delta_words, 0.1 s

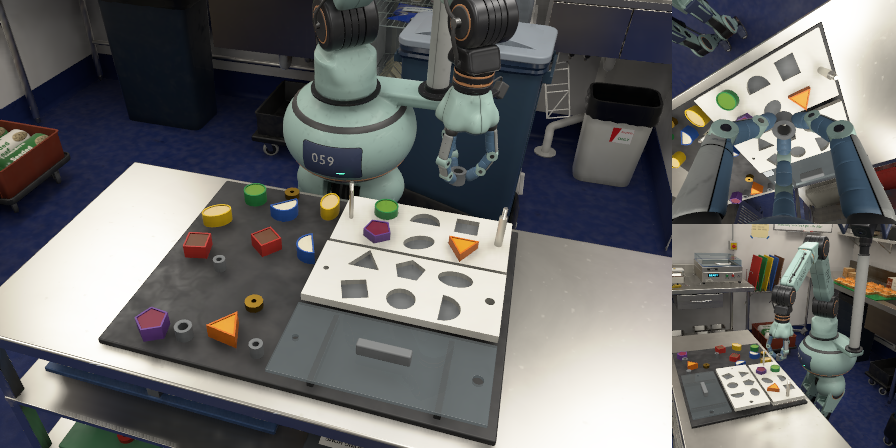R 202 534 837, -1 100 1, 27 1 -96, 21, tips 0 -18 146, 16 9 146, -16 9 146. Base. Camera 711, 0 61 79, 100 0 0

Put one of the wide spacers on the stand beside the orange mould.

R right 52 up 2 near 12 tipaway 0 close 15t500510496i487492493m513493493
